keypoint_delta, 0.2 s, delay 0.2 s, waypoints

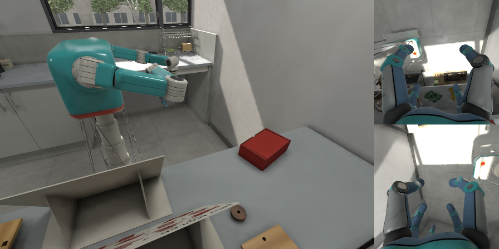R -106 481 951, 36 93 10, -84 27 48, 66, tips 0 -40 123, 40 0 123, 0 40 123, -39 0 123. L -102 509 1175, 0 100 1, 49 -1 87, 112, tips 0 63 123, 63 0 123, 0 -63 123, -62 0 123. Base. Camera 630, 0 57 82, 100 0 0

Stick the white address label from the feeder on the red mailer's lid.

R500499501497502501505499498t500501500i499500500m500499500r500500500 L500500500497500497503500504t500500500i500500500m500500500r500500500 B411500499
